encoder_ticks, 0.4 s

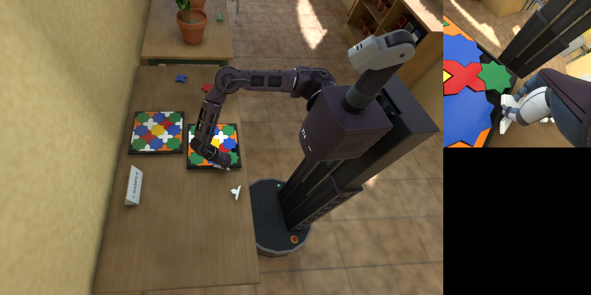R joints 94 13 -143 82 -35 62 41, 390 -81 48, 0 0 -100, -99 13 0, 8, tips 19 24 104, 13 52 105, 6 38 53, -9 36 47, -18 35 43. Torso joints 736. Base. Camera 522 396 979, -13 -52 -85, -99 14 6
3114,2195,416,2978,1652,2752,2515,8,19,24,104,13,52,105,6,38,53,-9,36,47,-18,35,43,736,0,0,2048

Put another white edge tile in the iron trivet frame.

3033,2268,558,2973,1479,2831,2580,0,16,34,102,14,45,103,6,38,53,-8,36,47,-17,34,43,739,0,0,2048
